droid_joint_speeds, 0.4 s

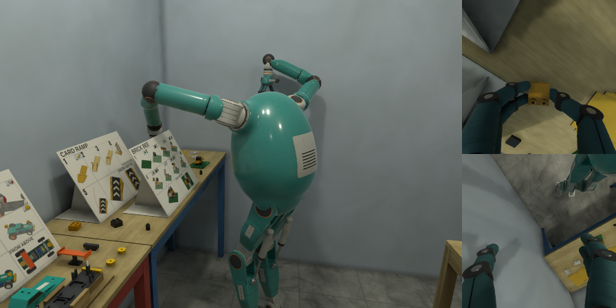R joints -53 108 98 107 -61 113 123, 293 -414 381, 0 1 -100, 0 100 1, 126, tips 0 -75 146, 12 74 147, -12 74 147. L joints 111 64 -122 96 -73 52 17, 492 284 54, 1 1 -100, 89 -45 0, 26, tips 0 22 145, 12 -21 146, -12 -21 146. Torso joints 466. Base. Camera -858 1268 568, 63 -74 -26, -76 -65 2

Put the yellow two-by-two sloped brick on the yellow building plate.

[0.00, 0.00, 0.00, 0.00, 0.00, 0.00, 0.00, 0.00, 0.000, 0.000, 0.000, 0.000, 0.000, 0.000, 0.000, 0.000, 0.000, 0.19, -0.52, -0.01, 0.00, 0.13, -0.03, 1.19, 0.91, 0.000, 0.000, 0.000, 0.000, 0.000, 0.000, 0.000, 0.000, 0.000, 0.001, 0.000, 0.000, 0.000]
